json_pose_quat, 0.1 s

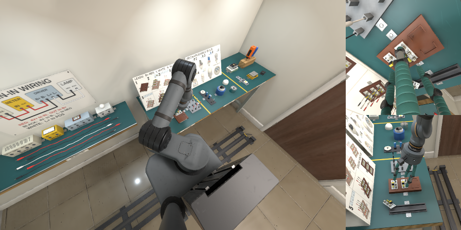R 458 -203 58, 29 0 -96, -96 2 -29, 68. Camera -4 132 893, 45 -28 -85, -54 -84 0
{"arm": {"position": [0.458, -0.203, 0.058], "rotation": [0.105, -0.693, 0.705, -0.103], "gripper": 0.068}}

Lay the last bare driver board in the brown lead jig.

{"arm": {"position": [0.479, -0.180, 0.071], "rotation": [0.107, -0.664, 0.738, -0.050], "gripper": 0.049}}
